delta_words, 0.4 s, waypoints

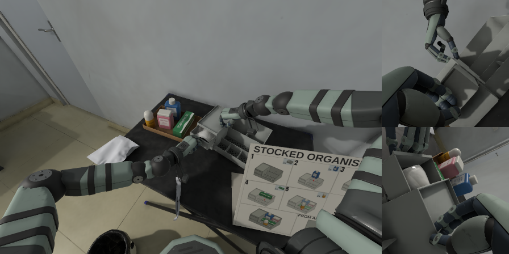R 153 469 457, -2 98 21, -90 -11 42, 0, tips 13 32 104, 20 45 105, 6 42 105, -8 36 47. L 30 516 376, 44 75 50, -50 67 -55, 1, tips 13 -32 103, 18 -47 105, 4 -45 104, -10 -49 102. Base. Head -12 46. Camera 1329, 0 73 69, 100 0 0

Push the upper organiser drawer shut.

R down 6 near 2 tipnear 1t501511496i500499500m499496498r500500500 L right 23 down 2 away 30 tipaway 0 open 6t500503501i500499501m500494502r500500500 E501500
